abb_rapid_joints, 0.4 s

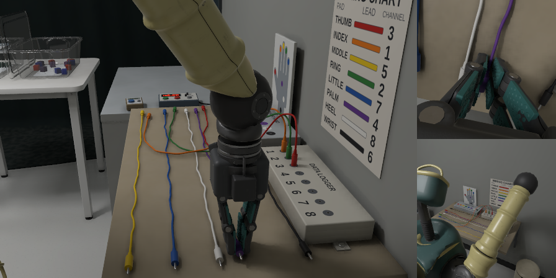R joints 135 4 25 105 -33 -38 121, 710 -32 827, 0 1 -100, 98 22 0, 10. Torso joints 526. Base. Camera 718 -573 1219, -9 92 -38, 100 10 0
MoveAbsJ [134.7,3.9,25.3,105.1,-33.4,-38.2,120.6], vmax, fine, tool0;
g_MoveTo 10.1;
Set_torso [525.5];
Set_base [0.0,0.0,0.0];

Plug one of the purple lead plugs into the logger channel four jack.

MoveAbsJ [138.8,10.8,28.0,108.0,-30.9,-34.3,122.0], vmax, fine, tool0;
g_MoveTo 5.8;
